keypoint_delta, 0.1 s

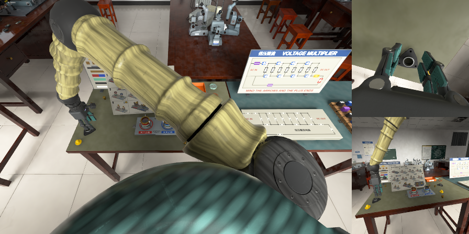R -513 774 525, 1 100 -1, 9 -1 -100, 50. Base. Head -38 54. Camera 833, 0 81 59, 100 0 0

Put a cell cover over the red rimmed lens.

R487502498492501500503501501 B500500500
